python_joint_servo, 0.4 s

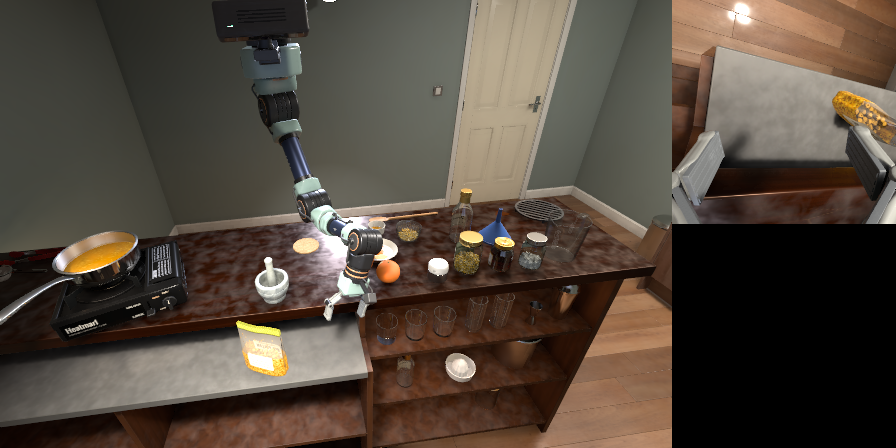R joints -23 32 70 -20 -98 1, 524 136 1067, 18 -30 -94, 29 -90 34, 96. Torso joints 577. Base. Camera 1199 73 1786, -85 7 -52, 11 99 -5
arm.servo_j([-0.402, 0.559, 1.223, -0.355, -1.717, 0.014])
arm.gripper.move(0.096)
torso.move(0.577)
base.move(0.000, 0.000, 0.000)

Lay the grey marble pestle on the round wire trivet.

arm.servo_j([-0.420, 0.528, 1.336, -0.587, -1.813, -0.276])
